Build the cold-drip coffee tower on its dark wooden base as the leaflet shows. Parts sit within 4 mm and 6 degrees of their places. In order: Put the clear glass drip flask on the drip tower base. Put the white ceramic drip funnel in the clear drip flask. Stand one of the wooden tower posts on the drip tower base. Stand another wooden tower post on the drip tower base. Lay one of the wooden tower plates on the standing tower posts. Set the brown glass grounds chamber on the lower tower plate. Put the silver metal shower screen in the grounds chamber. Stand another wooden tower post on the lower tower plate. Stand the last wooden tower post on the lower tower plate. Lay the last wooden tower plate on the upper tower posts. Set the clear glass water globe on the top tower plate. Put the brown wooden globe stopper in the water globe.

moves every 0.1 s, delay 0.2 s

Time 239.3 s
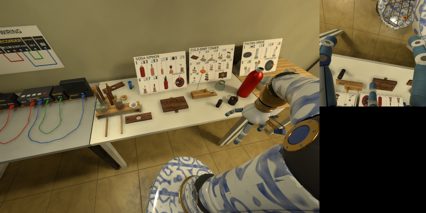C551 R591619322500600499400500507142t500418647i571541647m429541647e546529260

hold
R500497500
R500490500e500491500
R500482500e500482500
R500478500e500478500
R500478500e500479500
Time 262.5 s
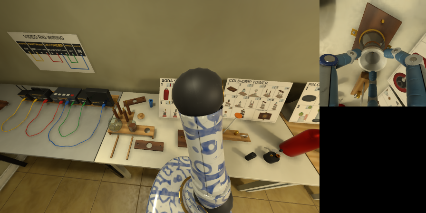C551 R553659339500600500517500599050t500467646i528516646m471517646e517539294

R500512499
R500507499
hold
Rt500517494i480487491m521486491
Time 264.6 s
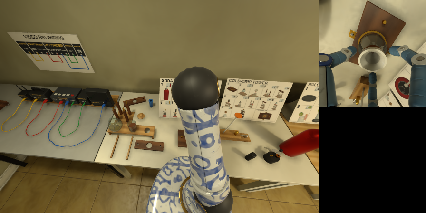C551 R553665339500600500517500599073t500456646i539523646m461522646e518542298

R464479511e484496479
R453484514500499500500e481500483
R449489516500498500500e479503488
R447492516e479506492
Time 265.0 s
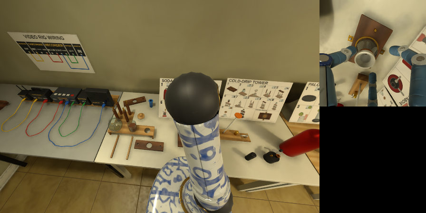C551 R543655343500600500516500599073t500456646i539523646m461522646e514539289

R447493516500498501500e479508494
R447492516e479509496
R447492516500498501500e479510497
R447492516e480512499
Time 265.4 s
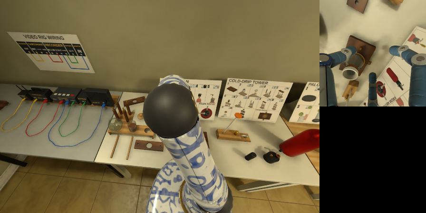C551 R519651349501600500513500599073t500456646i539523646m461522646e504541284

R448492516500498501500e481513500
R448492516e481514502
R448492517500499501500e481515504
R448492516500498501500e482517506
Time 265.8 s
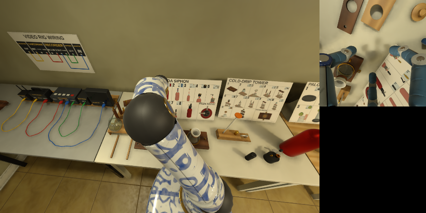C551 R496647356501600500511500599073t500456646i539523646m461522646e495546283

R448492516
R448492517501498501500
R448492517
R449493517500499501500
